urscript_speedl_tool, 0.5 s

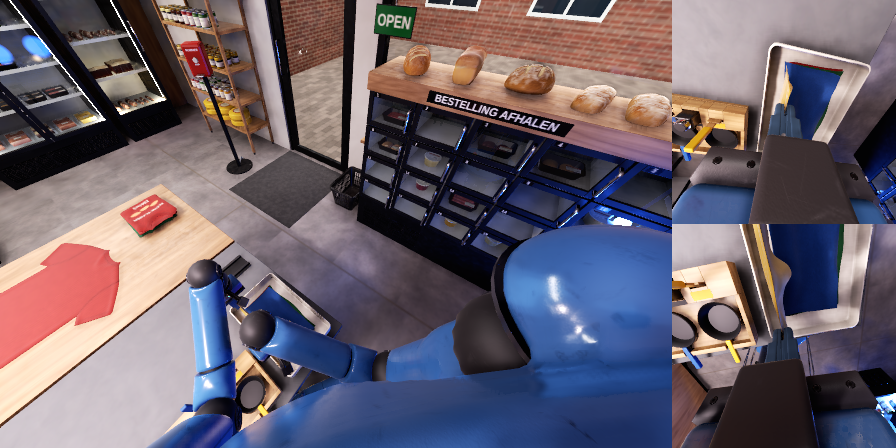R -174 743 152, -2 100 6, 62 -4 78, 2. L -330 743 275, 2 100 3, 62 -4 79, 2. Base. Camera 903, 0 77 64, 100 0 0

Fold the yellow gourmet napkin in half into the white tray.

speedl(in_tool([0.000, 0.002, 0.009, 0.05, -0.02, 0.00]), a=5) # right
rq_move(255) # right
speedl(in_tool([0.001, 0.001, 0.009, 0.04, 0.00, 0.00]), a=5) # left
rq_move(255) # left
set_base([0.000, 0.000, 0.000])
